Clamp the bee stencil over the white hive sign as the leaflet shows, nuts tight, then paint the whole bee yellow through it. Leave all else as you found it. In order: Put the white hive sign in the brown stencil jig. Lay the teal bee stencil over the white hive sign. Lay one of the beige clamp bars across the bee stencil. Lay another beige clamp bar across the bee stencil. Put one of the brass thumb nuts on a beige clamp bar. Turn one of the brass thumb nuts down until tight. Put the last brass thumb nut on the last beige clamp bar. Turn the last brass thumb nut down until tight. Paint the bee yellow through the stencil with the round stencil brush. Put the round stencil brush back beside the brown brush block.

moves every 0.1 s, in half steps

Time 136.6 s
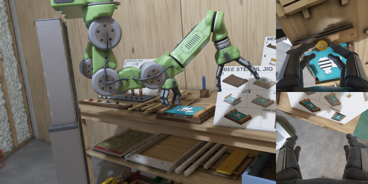C512 R592553516534594506590470468126t518426647i518574647m482574647r482426647e508537502 L537599626500600500579500562037t519527646i518474647m482474646r482526646e468559599

L508498514500384500500e513496506
L504498516500384500500e513498506
L502498515500386500500e510500506
L498498517500386500500e507500505
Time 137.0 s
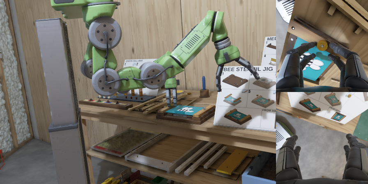C512 R592553516534594506590470468126t518426647i518574647m482574647r482426647e508537502 L539599629500600500508500600037t519527646i518474647m482474646r482526646e471559600

L497498518500386500500e505500504
L493498516500384500500e502498503
L489500513500384500500e498498501
L485500511500386500500e495500499
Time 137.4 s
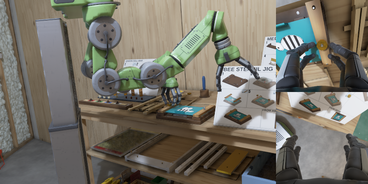C512 R592553516534594506590470468126t518426647i518574647m482574647r482426647e508537502 L538599632500600500432500574037t519527646i518474647m482474646r482526646e471558601

L482498508500386500500e492502498
L481498506500384500500e492502498
L482498501500386500500e489500497
L482500497500386500500e489500497
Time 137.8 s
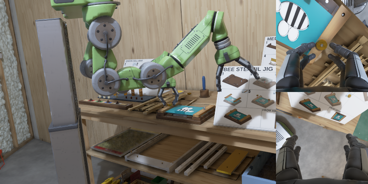C512 R592553516534594506590470468126t518426647i518574647m482574647r482426647e508537502 L535599634500600500400500501037t519527646i518474647m482474646r482526646e469559601

L481498495500386500500e488500495
L482500492500386500500e487502494
L484500488500386500500e489506493
L488500486500384500500
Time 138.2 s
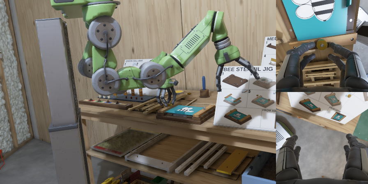C512 R592553516534594506590470468126t518426647i518574647m482574647r482426647e508537502 L531599632500600500431500427037t519527646i518474647m482474646r482526646e466559599

L490502483500384500500
L495500487500410500500
L496500493500454500500
hold
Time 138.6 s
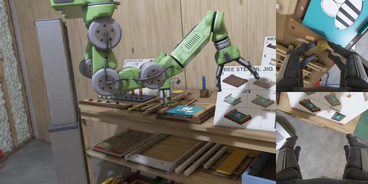C512 R592553516534594506590470468126t518426647i518574647m482574647r482426647e508537502 L530599630500600500486500401037t519527646i518474647m482474646r482526646e465563598

hold
hold
L500500504498536501500
L502500508498566501500t500498500i500504499m500502500r500498500
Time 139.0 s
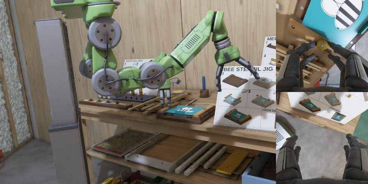C512 R592553516534594506590470468126t518426647i518574647m482574647r482426647e508537502 L530599630499600500478500402037t519527646i518474647m482474646r482526646e465562599

L501500506500554500500t500496500i500506499m500504500r500496500
Lt500496500i500505500m500504500
Lt500496500i500504500m500504500r500496500
L499498498t500496500i500504500m500504500r500496500
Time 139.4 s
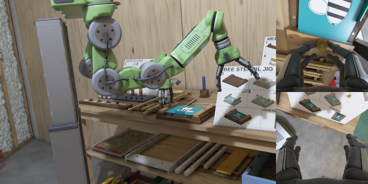C512 R592553516534594506590470468126t518426647i518574647m482574647r482426647e508537502 L531600631499600500456499410028t519522646i518478647m482478646r482522646e465561599

Lt500496500i500501500m500504500r500496500
Lt500495498i500509497m500507498r500493498
Lt500484493i500526489m500523490r500478490
L498498501500508500500t500474487i500539478m500535480r500466480
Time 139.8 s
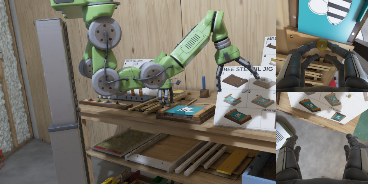C512 R592553516534594506590470468126t518426647i518574647m482574647r482426647e508537502 L531600631499600500456499410023t519519646i518480646m482487644r482513644e465561599

L503498505499546498500i500539478m500529483r500471483
L508498509499588498500t500475488i500537480m500520489r500480489
L510496510500610500500t500476490i500535483m500517492r500483492
L513496506502614499500t500478491i500533485m500516493r500484493
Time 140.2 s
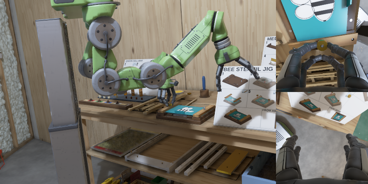C512 R592553516534594506590470468126t518426647i518574647m482574647r482426647e508537502 L532600633499600499417499444021t519519645i518481646m482495641r482505640e467559600

L514498504502616499500t500479491i500531485m500514493r500486493
L514498501500616500500t499482493i500528488m500511495r500489495
L514498497500614500500t499485494i500524490m500507497r500493497
L515498494499614498500t500487495i500520492m500504498r500496498
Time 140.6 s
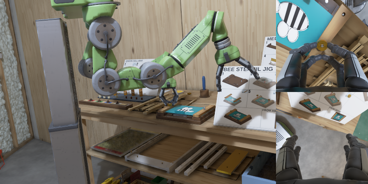C512 R593553516534594506590470468126t518426647i518574647m482574647r482426647e508537502 L536600633499600500402499522022t518519646i518481646m482494642r482506642e469555600

L513498490499616498500t500489496i500518493m500502499r500498499
L512498489500616500500t500490497i500516495m500501500r500499500
L508498486500614500500t500491497i500515495m500499500r500500501
L504498484500614500500i500514495
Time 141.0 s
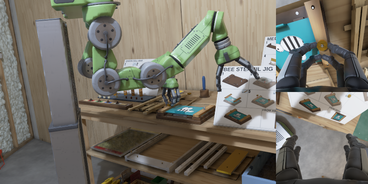C512 R592553516534594506590470468126t518426647i518574647m482574647r482426647e508537502 L539600631499600500450499587023t518520646i518481647m482493642r482507642e470552600

Re503502501 L502498483500614500500t500492497i500513495m500499500r500501500e494476494
L499498482500616500500t500492498i500512496m500498501r500502500e492486493
L495498482499616498500t500493498e492498493
L492498482499614498500e490508494
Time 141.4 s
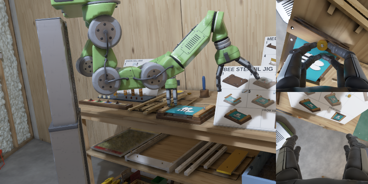C512 R592554516534594506590470468126t518426647i518574647m482574647r482426647e508537502 L539600628500600500530500595023t518520647i518481647m482491643r482508643e468549599

L489498485500614500500e489502493
L486498487500616500500i500511496e487502494
L484498488500616500500e487504494
L482498492500614500500e485506495
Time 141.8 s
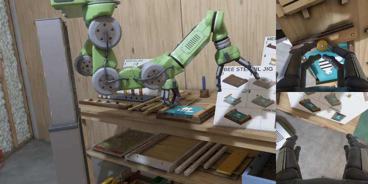C512 R592553516534594506590470468126t518426647i518574647m482574647r482426647e508537502 L537600625500600500590500543023t519520647i518481647m482491643r482509643e465550598

L482498497500614500500e486504496
L481498499500616500500e488502495
L481498504500616500500e489500497
L482498505500608500500e492500498
